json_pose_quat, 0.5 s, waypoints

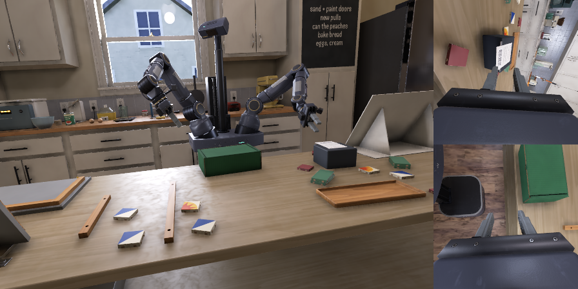R 424 -324 1001, 12 53 -84, 99 -1 14, 50. L 580 293 955, 90 -13 -43, 42 -6 91, 32. Base. Camera 1510 -388 1142, -95 21 -22, 23 97 -6
{"right": {"position": [0.424, -0.324, 1.001], "rotation": [0.146, -0.668, -0.689, -0.240], "gripper": 0.050}, "left": {"position": [0.580, 0.293, 0.955], "rotation": [0.405, 0.639, 0.552, 0.351], "gripper": 0.032}, "base": [0.000, 0.000, 0.000]}

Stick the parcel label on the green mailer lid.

{"right": {"position": [0.425, -0.324, 1.001]}, "left": {"position": [0.608, 0.287, 0.907], "rotation": [0.408, 0.637, 0.552, 0.352]}}
